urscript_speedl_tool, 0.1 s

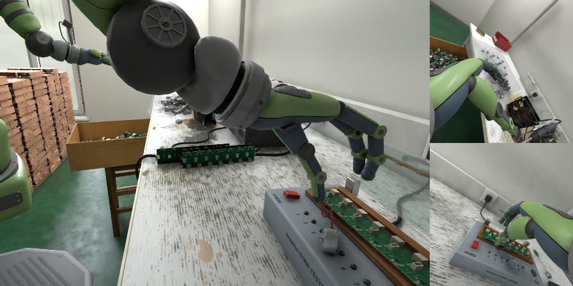R 137 155 282, 42 90 8, 89 -43 17, 49, tips 14 34 147, 23 99 145, 6 98 144. L -318 50 945, 96 29 -2, 2 -12 -99, 118, tips 15 27 141, 23 -110 144, 6 -110 144. Camera 246, 1 33 94, 100 -2 0

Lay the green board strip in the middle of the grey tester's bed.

speedl(in_tool([-0.058, 0.005, 0.030, -0.36, 0.01, 0.01]), a=5) # right
rq_move(148) # right
set_thumb([0.000, 0.000, 0.000]) # right
set_index([0.000, 0.000, 0.000]) # right
set_middle([0.000, 0.000, 0.000]) # right
speedl(in_tool([0.000, 0.000, 0.000, 0.00, 0.00, 0.00]), a=5) # left
rq_move(0) # left
set_thumb([0.000, 0.000, 0.000]) # left
set_index([0.000, 0.000, 0.000]) # left
set_middle([0.000, 0.000, 0.000]) # left
